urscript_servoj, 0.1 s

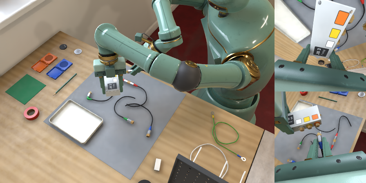R joints 138 -17 -89 76 -141 109 57, 575 173 155, 63 3 -77, 3 -100 -2, 13. L joints 144 27 -112 70 -127 134 -98, 659 266 158, -3 33 -94, -100 -10 -1, 54. Torso joints 80. Camera 594 825 885, -3 -60 -80, -100 5 0
servoj([2.4066, -0.2942, -1.5553, 1.3343, -2.4666, 1.9083, 0.9945]) # right
rq_move(224) # right
servoj([2.5210, 0.4648, -1.9508, 1.2222, -2.2159, 2.3413, -1.7047]) # left
rq_move(129) # left
set_torso([0.080])

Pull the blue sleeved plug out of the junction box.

servoj([2.4045, -0.2921, -1.5537, 1.3339, -2.4653, 1.9023, 0.9874]) # right
rq_move(255) # right
servoj([2.5018, 0.4405, -1.9719, 1.1227, -2.2072, 2.3302, -1.7578]) # left
rq_move(152) # left
